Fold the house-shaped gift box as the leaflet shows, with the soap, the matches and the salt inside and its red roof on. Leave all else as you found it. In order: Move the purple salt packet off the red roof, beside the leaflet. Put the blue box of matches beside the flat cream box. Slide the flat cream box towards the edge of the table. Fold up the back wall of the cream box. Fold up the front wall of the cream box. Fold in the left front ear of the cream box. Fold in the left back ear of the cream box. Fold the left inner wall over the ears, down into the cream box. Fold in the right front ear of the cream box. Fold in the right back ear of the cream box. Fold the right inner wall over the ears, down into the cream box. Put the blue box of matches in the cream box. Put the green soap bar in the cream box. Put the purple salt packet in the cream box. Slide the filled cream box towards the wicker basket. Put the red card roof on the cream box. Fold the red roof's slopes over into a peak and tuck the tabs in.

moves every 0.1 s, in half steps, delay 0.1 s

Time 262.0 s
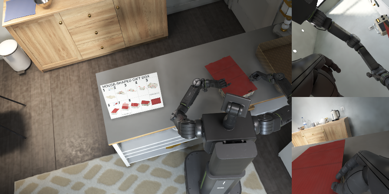C559 R646919524418555486484500599002t513529604i513549605m505537562r492533555l482533550e688878437 L596893504592500540464540584042t513498605i513423606m505463563r492466556l482467550e507911447

L515546462572500530500e477494503
L513546467570502530500e478492504
L509542475563502529500
Rt483491499 L508536482553500524500
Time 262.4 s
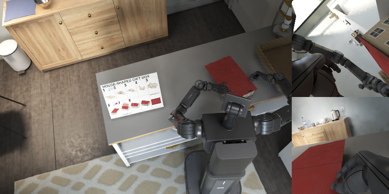C559 R647919524418555486484500599001t514529605i513549605m505537562r492533555l482533550e688878437 L599900497592500540460496592042t513498605i513423606m505463563r492466556l482467550e503911446

L504526488536500516500
Rt484491499
Ri500501500
hold
